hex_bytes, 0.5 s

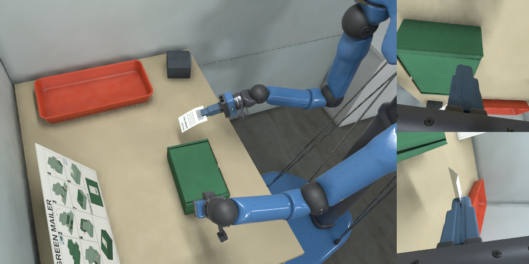R 113 1054 880, -92 33 -22, -32 -94 -8, 0. L 102 1069 503, -19 85 50, -97 -7 -25, 0. Base. Camera 1996, 7 80 60, 100 -8 0

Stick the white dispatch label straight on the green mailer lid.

DB08829048678807DBFFF800800800800800800FEB800800800
